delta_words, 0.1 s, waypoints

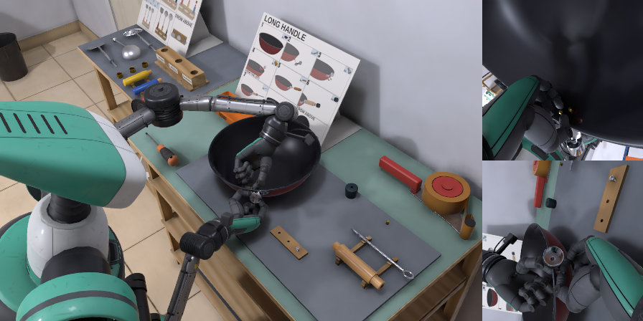R -44 870 813, 15 -8 99, 82 57 -7, 0, tips 18 36 107, 20 55 108, 7 45 63, -10 43 57, -21 42 51. L -46 866 812, -25 37 -89, 63 -64 -44, 3, tips 18 -33 107, 18 -61 108, 7 -43 72, -10 -40 62, -22 -39 57. Base. Camera 952, -5 68 73, 100 8 0

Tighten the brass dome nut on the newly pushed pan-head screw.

R up 1 away 1 tipaway 0 open 1t501509495i501491495m500499501r500500500l500500500 L away 1 tipaway 0 close 1t500498500i500503500m500500502r500500503l500500501 B500500500
